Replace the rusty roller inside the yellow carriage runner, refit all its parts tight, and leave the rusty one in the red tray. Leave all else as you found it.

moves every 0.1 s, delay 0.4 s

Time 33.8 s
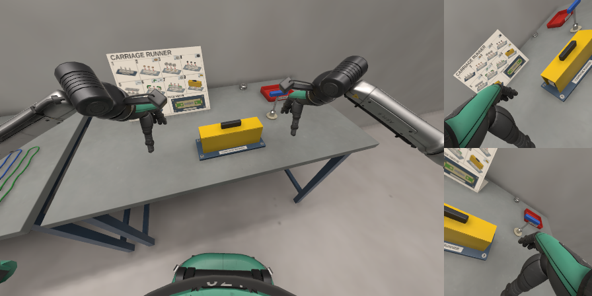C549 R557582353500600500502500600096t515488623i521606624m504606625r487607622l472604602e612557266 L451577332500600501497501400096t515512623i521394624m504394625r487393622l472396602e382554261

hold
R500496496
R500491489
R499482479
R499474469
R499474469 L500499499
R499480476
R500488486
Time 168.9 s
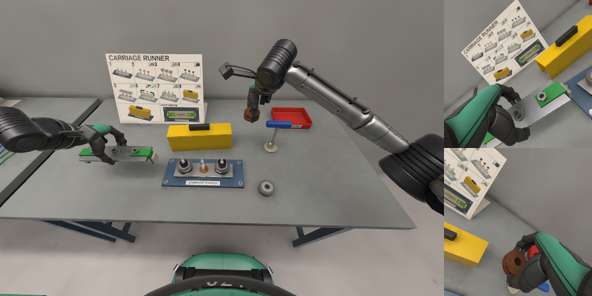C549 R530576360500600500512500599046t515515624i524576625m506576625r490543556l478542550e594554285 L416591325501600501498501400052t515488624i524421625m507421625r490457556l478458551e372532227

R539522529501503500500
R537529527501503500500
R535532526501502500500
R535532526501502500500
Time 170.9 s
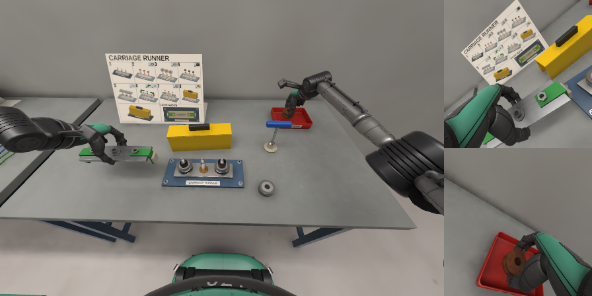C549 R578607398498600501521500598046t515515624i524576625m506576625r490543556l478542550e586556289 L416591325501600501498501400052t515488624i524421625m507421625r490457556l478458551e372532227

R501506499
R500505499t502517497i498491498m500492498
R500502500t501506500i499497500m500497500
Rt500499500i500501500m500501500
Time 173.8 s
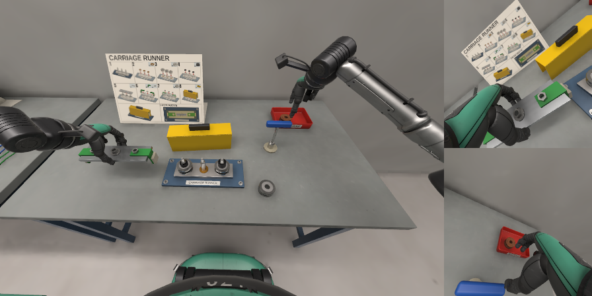C549 R561577360499600502538498593067t515506625i524589625m506588625r490540566l479539559e607554274 L416591325501600501498501400052t515488624i524421625m507421625r490457556l478458551e372532227

R477506450498507500500e498506499
R480519455498506500500e498509498
R483533461498504499500
R485542465498504499500
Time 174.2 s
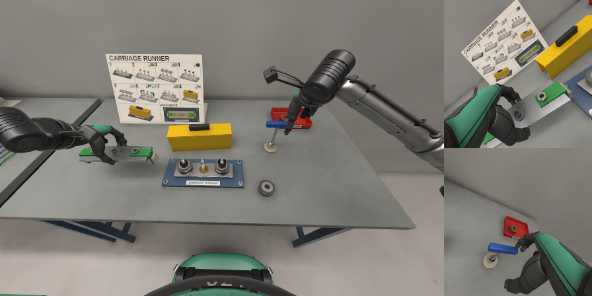C549 R552577338499600503546498589067t515506625i524589625m506588625r490540566l479539559e609557270 L416591325501600501498501400052t515488624i524421625m507421625r490457556l478458551e372532227

R485542467499504500500 L501497500
R485543467499504500500
R486541469500504500500
R489533475500503500500
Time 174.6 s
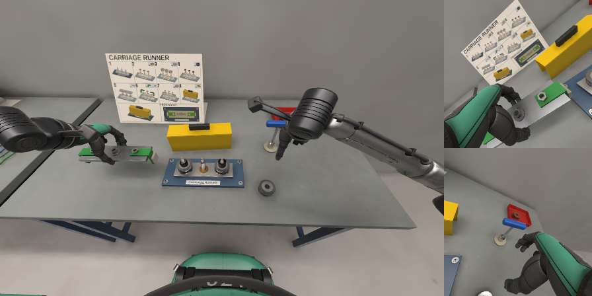C550 R544589321500600501552499585067t515506625i524589625m506588625r490540566l479539559e608562268 L416591325501600501498501400052t515488624i524421625m507421625r490457556l478458551e372532227

R493523482499502500500
R497511490
R499503497e500499501
R500500499500500500500
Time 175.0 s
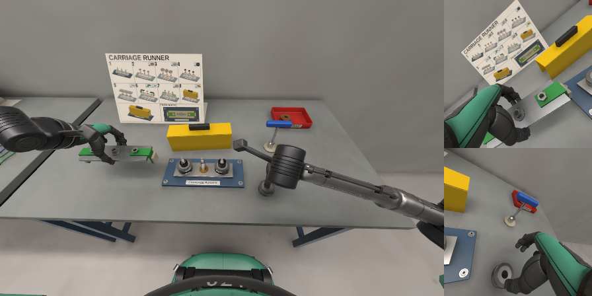C549 R538606309500600501557499582067t515506625i524589625m506588625r490540566l479539559e606571264 L417591325501600501498501400052t515488624i524421625m507421625r490457556l478458551e372532227

hold
R500500500
R500504501
R500508501
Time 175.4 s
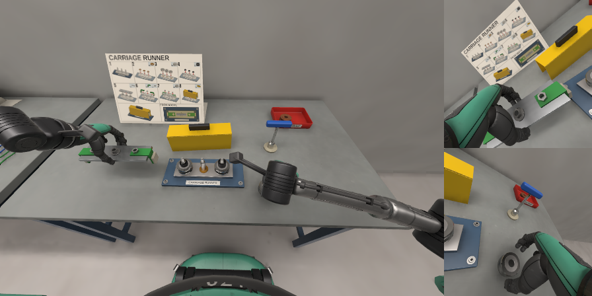C549 R537609306500600501558499582067t515506625i524589625m506588625r490540566l479539559e605572263 L417591325501600501498501400052t515488624i524421625m507421625r490457556l478458551e372532227

R500511500
R500511499
R500511499 Lt503470494i498517497m499516495
R501509500
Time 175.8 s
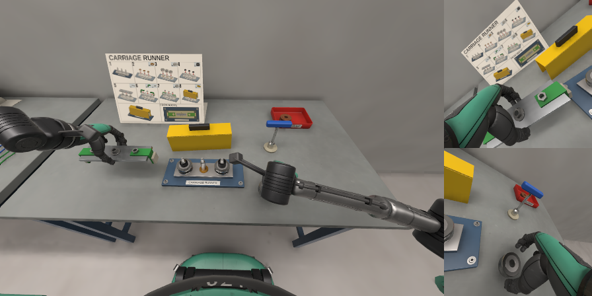C549 R537611306500600501558499582067t515506625i524589625m506588625r490540566l479539559e605573263 L417591325501600501498501400052t515488624i524421625m507421625r490457556l478458551e372532227

R500505500
hold
R500500499
Rt500502500i500497500m500497500
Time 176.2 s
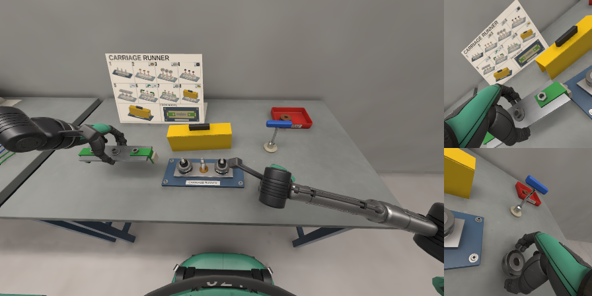C549 R537615306500600501558499582067t515506625i524589625m506588625r490540566l479539559e605574262 L417591325501600501498501400052t516488624i524421625m506421625r490457556l478458551e372532227

Rt500504500i500495500m500495500
Ri500495500
Rt500504500i500495500m500495500 Lt501470494m500515496
Rt500503500i500495500m500495500
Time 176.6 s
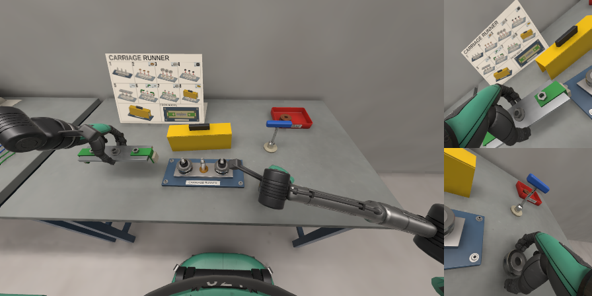C549 R537616306500600501558499582067t515506625i524588625m506588625r490540566l479539559e605574261 L417591325501600501498501400052t517488625i524421625m506421625r490457556l478458551e372532227

Rt500504500i500495500m500495500
Rt500504500i500495500m500495500
Rt500504500i500495500m500495500
Rt500504500i499500500m501500500
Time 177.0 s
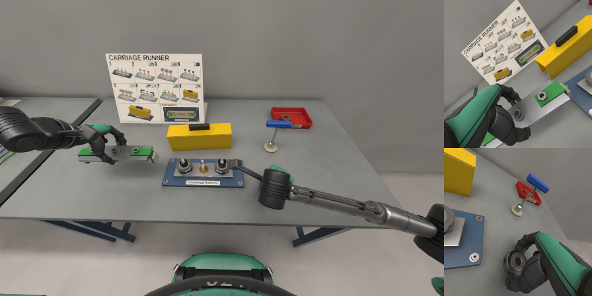C549 R537616306500600501558499582057t515510625i524582625m506582625r490540566l479539559e605574261 L417591325501600501498501400052t516488625i524421625m506421625r490457556l478458551e372532227

Rt500503500i499499500m500498500
Rt500511498i499495499m500495498r500500498l500500499 Lt500470494i498516498
Rt501519497i499490499m500490498r500500497l500500497
R500499500t501521496i499488498m500489497
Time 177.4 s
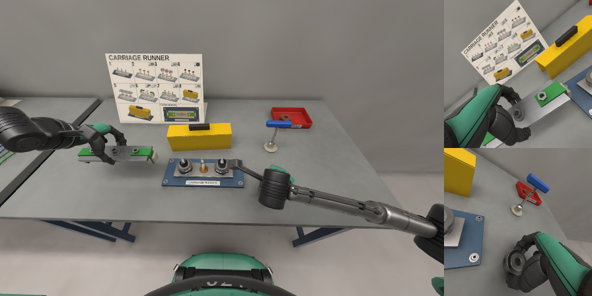C550 R537616306500600501558499582049t515513625i524578625m506578626r490540566l479539559e605574261 L417591325501600501498501400052t516488625i524421625m506421625r490457556l478458551e372532227

R500492500t501522496i499487498m500488497r500500497l501501497
R499485500m500488497r500500497l501501498
R494476502501498500500l501501498
R487469504501496500500r500500497l500500498e494482525
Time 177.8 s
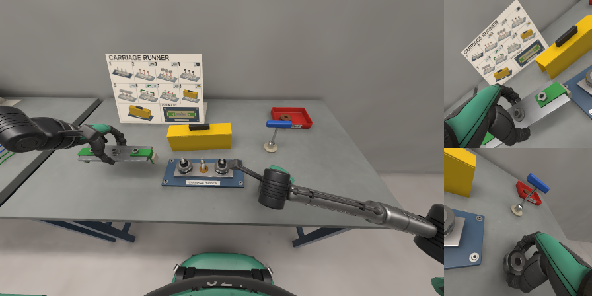C550 R537616306500600501558499582047t515515624i524577625m506577625r490540563l479539557e605574261 L417591325501600501498501400052t515488624i523421626m506421625r490457556l478458551e372532227

R480463505500494500500e493462541
R477460507500493500500t502523496i499489498r500501497l500500498e489453545
R471461509499491500500e482460540
R465464511499489500500e476470534
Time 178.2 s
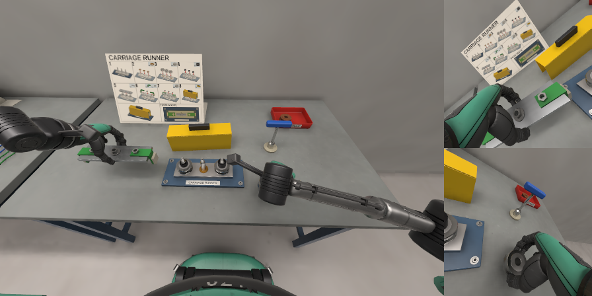C549 R534607307500600501555499583046t515515624i524576625m506576625r490540560l479540554e603571267 L416591325501600501498501400052t515488624i523421626m506421625r490457556l478458551e372532227

R458475512500486501500r500501498l500501499e471473530
R452488514500485501500e469470528
R449496515500484500500e466466526
R449498516501484500500r499501499l500501499e466474520
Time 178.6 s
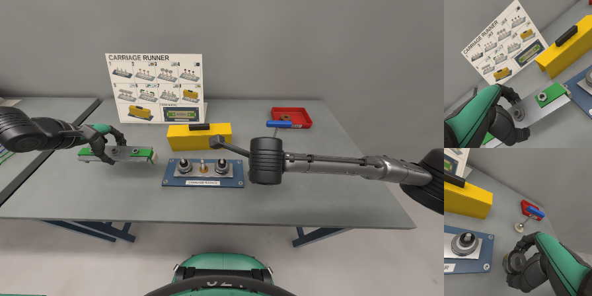C550 R522592311501600501544499590046t515515624i524576625m506576625r490541558l479540552e596555284 L417591325501600501498501400052t515488624i523421626m506421625r490457556l478458551e372532227

R450498515501484501500e467489514
R451498515500484501500e468496511
R460501512500487501500e474499508
R472504509501491501500e483501504
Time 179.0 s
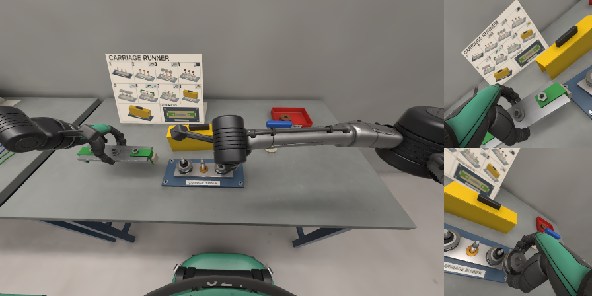C549 R501590317501600501522499598046t515515625i524576625m506576625r490542556l478541551e581543295 L417591325501600501498501400052t515488624i523421626m506421625r490457556l478458551e372532227

R486503504501495501500
hold
hold
R501499500
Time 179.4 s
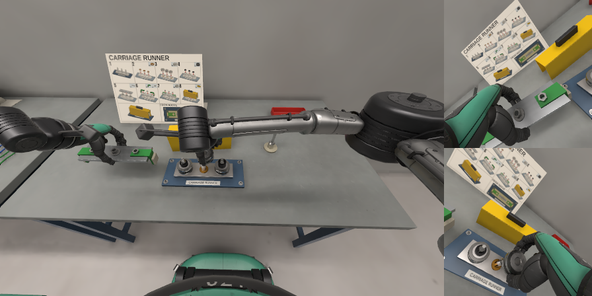C550 R485590322501600501505499600046t515515625i524576625m506576625r490542556l478542551e571541298 L417591325501600501498501400052t515488624i523421626m506421625r490457556l478458551e372532227

hold
hold
R501500500
R502503500499500501500
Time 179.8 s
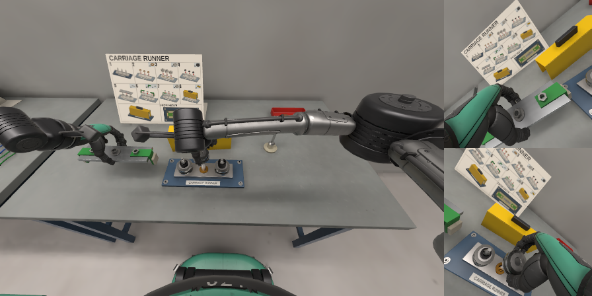C549 R483591323501600501502499600046t515515625i524576625m506576625r490542556l478542551e569542298 L417591325501600501498501400052t515488624i523421626m506421625r490457556l478458551e372532227

R502506500
R501508500
R500510500
R500510500
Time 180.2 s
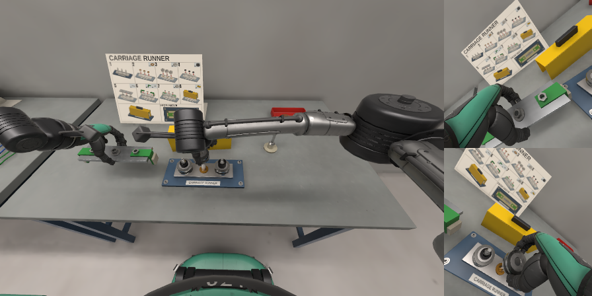C549 R483592323500600501502499600046t515515625i524576625m506576625r490542556l478542551e569543298 L417591325501600501498501400052t515488624i523421626m506421625r490457556l478458551e372532227

R501509499
R501507499
R501507499
R500510500
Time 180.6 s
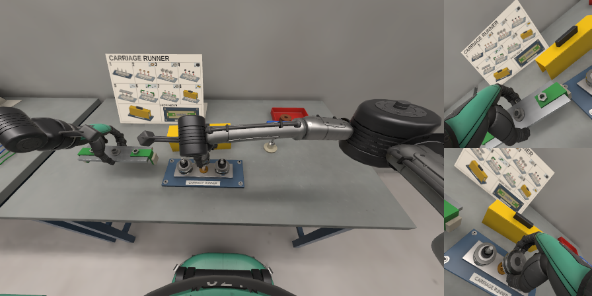C549 R483597324500600500502500600046t515515625i524576625m506576625r490542556l478542551e569545297 L417591325501600501498501400052t515488624i523421626m506421625r490457556l478458551e372532227

R500513500e498503500
R500515500
R500514500
R501513500t503523495r500501500
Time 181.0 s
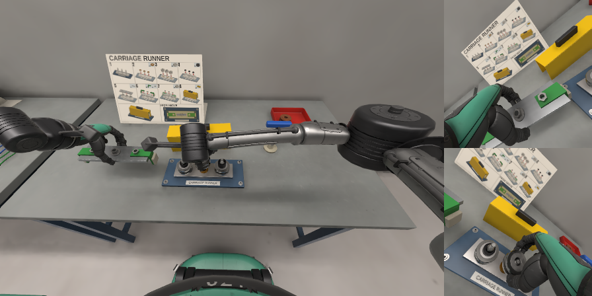C549 R483601324500600500502500600046t515515625i524576625m506576625r490542556l478542551e570547297 L417591325501600501498501400052t515488624i523421626m506421625r490457556l478458551e372532227

R501507500
R500502500
R500499499
hold
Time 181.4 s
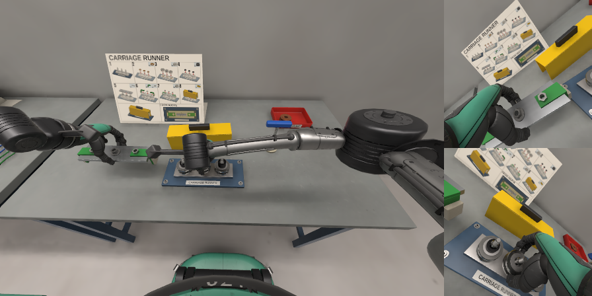C549 R483607324500600500502500600046t515515625i524576625m506576625r490542556l478542551e569549297 L417591325501600501498501400052t515488624i523421626m506421625r490457556l478458551e372532227

R500500500t502519497i499492499m500492498
R500500500500500499500t500507500i499497500m500497500
Rt500499500i500501500m500501500
Rt500499500i500501500m500501500
Rt500499500i500502500m500502500
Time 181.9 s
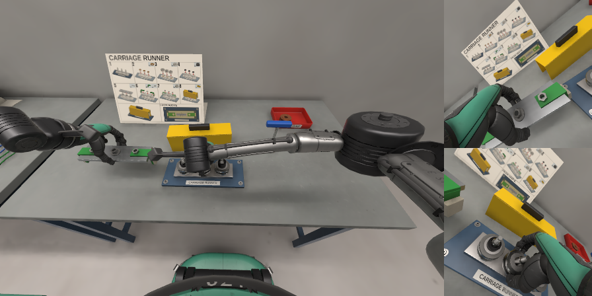C549 R483609324500600500502500600046t516514624i524576625m506576625r490543556l478542551e569550297 L417591325501600501498501400052t515488624i523421626m506421625r490457556l478458551e372532227

Rt500499500i500503500m500503500
Rt500496500i500505500m500506500r500499501l500500501 Lt500470494i500516497
Rt500491500i500510500m500510500r500498504l500498504
Rt499493500r500499503l500499503
Rt499497500r500499507l500499504
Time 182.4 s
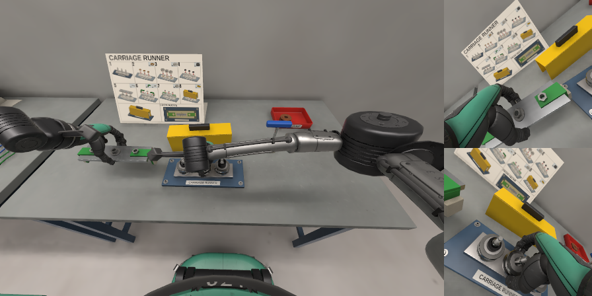C549 R483609324501600500502500600052t516511625i524578625m506578625r490543556l478542551e569550297 L417591325501600501498501400052t515488624i523421626m506421625r490457556l478458551e372532227

R500498499m500502500r500499505 Lt503470494
R500491499r500500504l501498504
R500482499r500500502
R501473500r500500502l501499503e503487502
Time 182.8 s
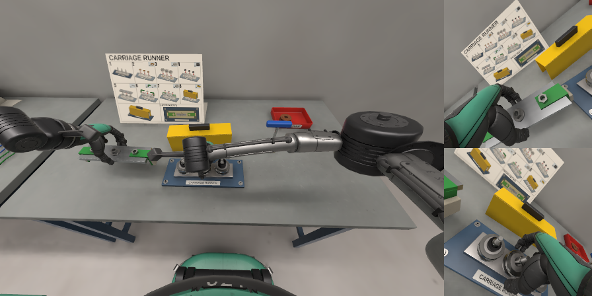C549 R483609324501600500502500600068t515504625i524588625m506587625r490541560l478541554e569550297 L417591325501600501498501400052t513488624i524422626m507421625r490457556l478458551e372532227

R502468500t500502500i499497500m500498500r500499502e503484503 Lt504470494i498515497
R507467499t500507500i499492500m500492500e508485501
R515471498500500500500t500511500i500488500m500488500e515487499
R530482498t500511500i500489500m500488500e531489494
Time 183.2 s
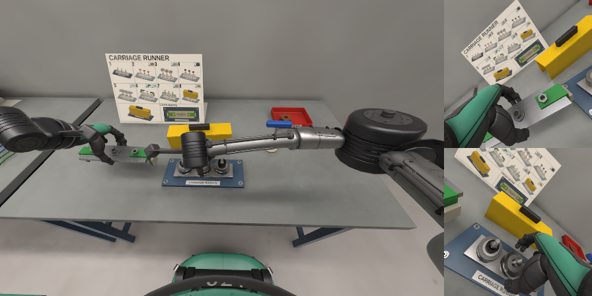C549 R483602324500600500502500600068t515505625i524588625m506588625r490541565l478539558e569547297 L417591325501600501498501400052t513488624i524422626m507421625r490457556l478458551e372532227

R544496498501500500500t500509500i500495500m500495500
R535509498t500503500i500497500m500497500
R517517498t500503500
R504514499t500502499i500497499m500497499
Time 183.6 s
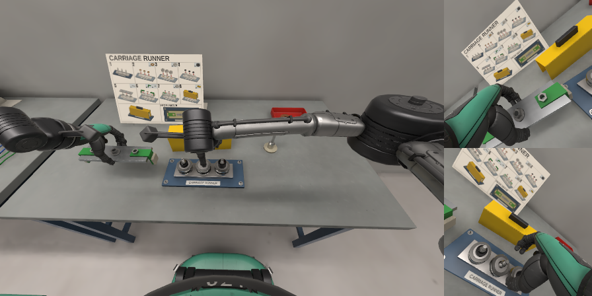C549 R488591323500600501502499600051t515513625i524579625m506579625r490540566l479539559e573542297 L417591325501600501498501400052t515488624i524422625m507421625r490457556l478458551e372532227

R500506500t500501500i500499500m500499500
Rt500501500
hold
hold
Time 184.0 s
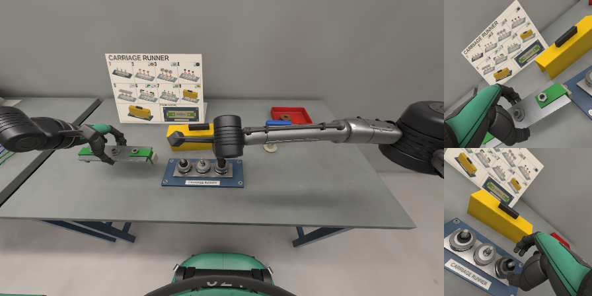C550 R500596323500600501502499600040t515519624i524574625m506574625r490540566l479539559e585543293 L416591325501600501498501400052t515488624i524422625m507421625r490457556l478458551e372532227

hold
Lt504469494
hold
R501504499
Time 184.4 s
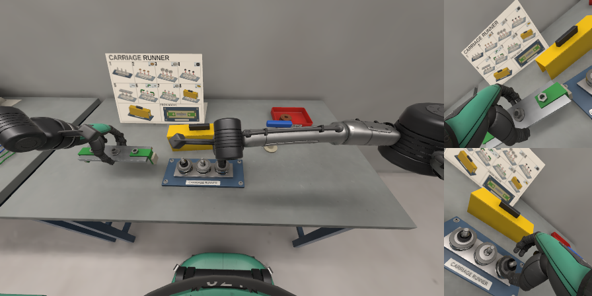C550 R499596323500600501502499600039t515520624i524574625m506574625r490540566l479539559e585543293 L416591325501600501498501400052t515488624i524422625m507421625r490457556l478458551e372532227

R502509499500499500500
R502511500
R500511500
R500508499
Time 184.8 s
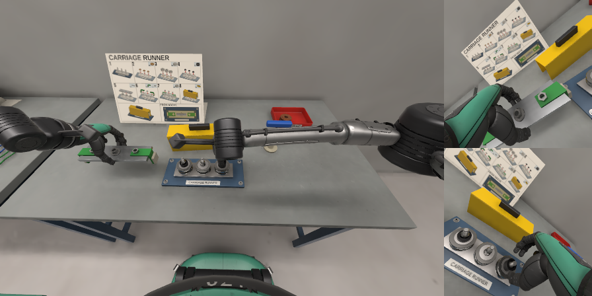C550 R500596323500600502502498600039t515520624i524574625m506574625r490540566l479539559e585543293 L417591325501600501498501400052t516489625i524421625m507421625r490457556l478458551e372532227

hold
hold
Rt500502500i500498500m500498500 Lt501469494m499514496
Rt500505500i500495500m500495500
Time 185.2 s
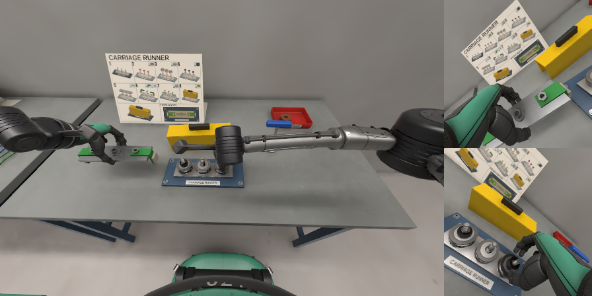C550 R500601323500600501501499600039t515520624i524574625m506574625r490540566l479539559e585546292 L417591325501600501498501400052t516489625i524421625m506421625r490457556l478458551e372532227

Rm500495500
Rt500505500i500495500m500495500
Rt500504500i500495500m500495500
Rt500504500i500495500m500495500
Rt500504500i500495500m500495500
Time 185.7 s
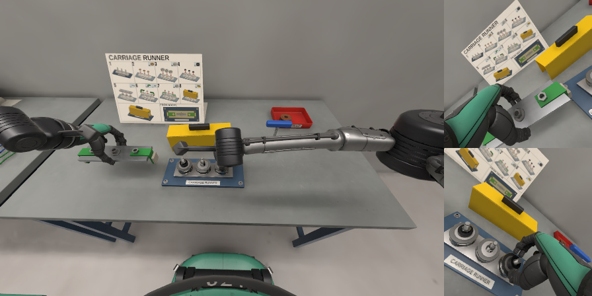C550 R500601323500600501501499600031t515524624i524570625m506570625r490540566l479539559e586546292 L417591325501600501498501400052t516488625i524421625m506421625r490457556l478458551e372532227

Rt499500500i500495500m500494500
Rt500503499i500499499m500499499
Rt500508498i499498499m500498498r500501498l500500499
Rt501510498m500498498r500500497l501500497
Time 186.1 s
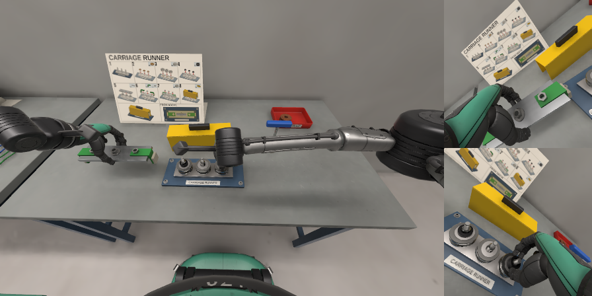C550 R500601323500600501501499600023t515527625i524565626m506565626r490540566l479539559e586546292 L417591325501600501498501400052t516488625i524421625m506421625r490457556l478458551e372532227

R500497499i499497499m500496498
R500494500t500507498i500496499m500496499r500500497
R500489500r500500497l500500498
R500486500l500500498e501491501
R497484500r500500497l500501498e497490503
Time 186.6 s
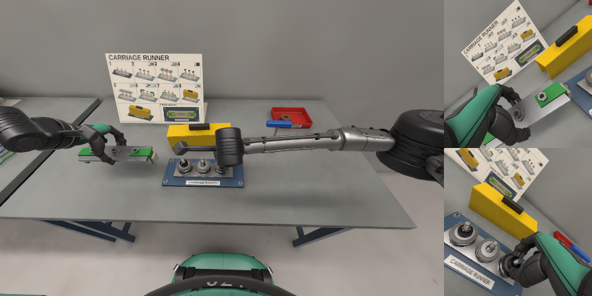C550 R500601323500600501501499600021t515528624i524564625m506565625r490540564l479539558e586546292 L417591325501600501498501400052t516488625i524421625m506421625r490457556l478458551e372532227

R491484500
R478490500
R464495501t501507499r500501498l500501498
R463499500 Lt500469494
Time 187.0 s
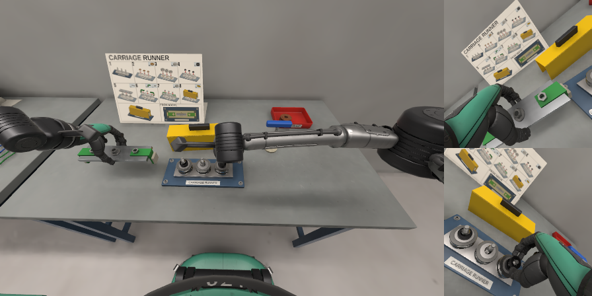C549 R500597323500600501501499600021t515528624i524564625m506565625r490540561l479539555e585543293 L417591325501600501498501400052t516488625i524421625m506421625r490457556l478458551e372532227

R473500499e473499507
R486500499r500501499
hold
hold
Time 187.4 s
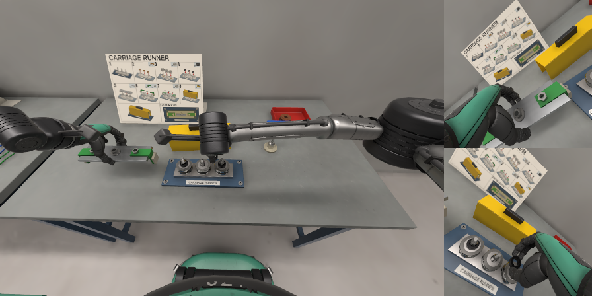C550 R488593323501600501501499600021t515528624i524564625m506564625r490541559l478541553e573543297 L417591325501600501498501400052t516488625i524421625m506421625r490457556l478458551e372532227

R501499500
Lt503469494
hold
R501500499
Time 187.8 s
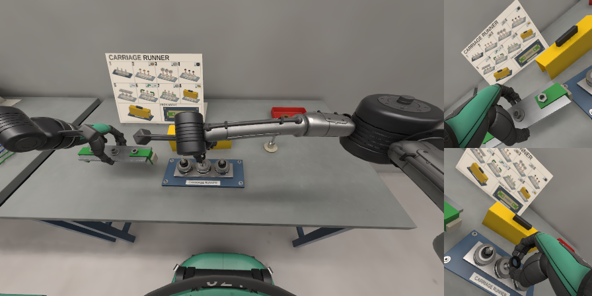C550 R483593323501600501501499600021t515528624i524564625m506564625r490542557l478541552e569543298 L417591325501600501498501400052t514489624i524422625m506421625r490457556l478458551e372532227

R501502499500500499500
R501507499
R500511500
R500512499
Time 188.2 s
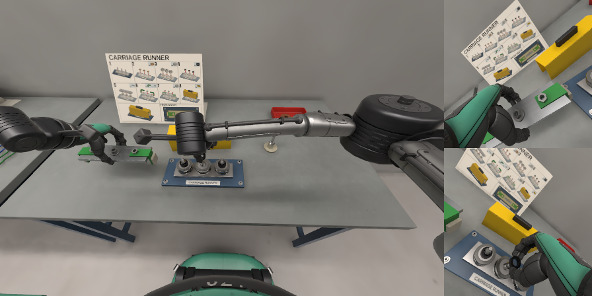C550 R483593323500600502501498600021t515528624i524564625m506564625r490542557l478541552e569543298 L417591325501600501498501400052t514489624i524422625m506421625r490457556l478458551e372532227

R500512499
R501510500
R501509500
R500509499
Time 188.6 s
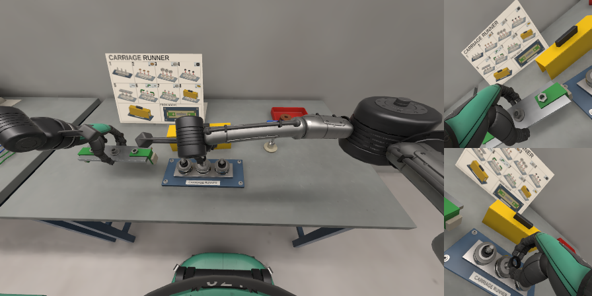C550 R483597323501600501501499600021t515528624i524564625m506564625r490542557l478541552e569544298 L417591325501600501498501400052t514489625i524422625m506421625r490457556l478458551e372532227

R500509499
R500505500
Lt504469494
hold
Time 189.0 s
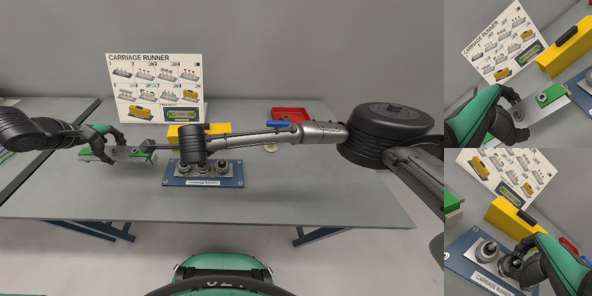C550 R483601323501600501501499600021t515528625i524564625m506564625r490542557l478541552e569547297 L417591325501600501498501400052t514489625i524422625m506421625r490457556l478458551e372532227

hold
hold
hold
R500500499t501504499i499499499m500498499
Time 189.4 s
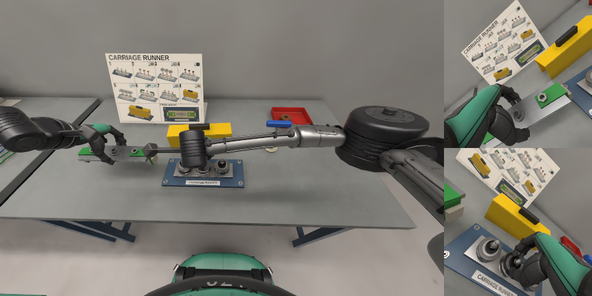C550 R483603323501600501501499600021t515528625i524564625m506564625r490542557l478541552e568547297 L417591325501600501498501400052t515489625i524422625m506421625r490457556l478458551e372532227

Rt500501500i500499500m500499500
Rt500499500i500501500m500501500
Rt500498500i500502500m500502500
Rt500498500i500503500m500503500
Rt500497500i500503500m500503500
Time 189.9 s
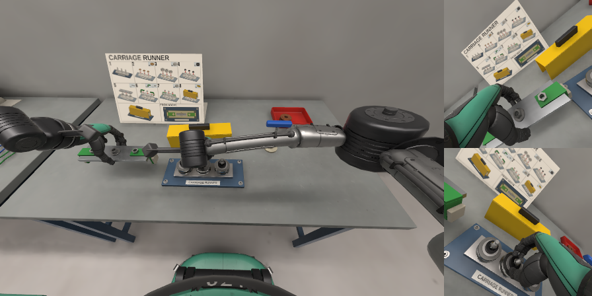C550 R483603323501600501501499600022t515527625i524564625m506564625r490542557l478541552e568548297 L417591325501600501498501400052t516489625i524422625m506421625r490457556l478458551e372532227

Rt500494500i500508500m500508500r500500502l500499502
Rr500500504l500499504
Rm500505500r500499503l500499503
Rr500497504
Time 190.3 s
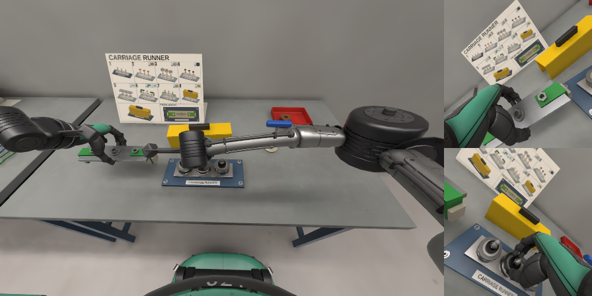C550 R483603323501600501501499600025t515525625i524566625m506566625r490542557l478541552e568548297 L417591325501600501498501400052t516489625i524422625m506421625r490457556l478458551e372532227

Rr500498504l500500502
Rr500499503
hold
Rr500501501l500500502 Lt501469493
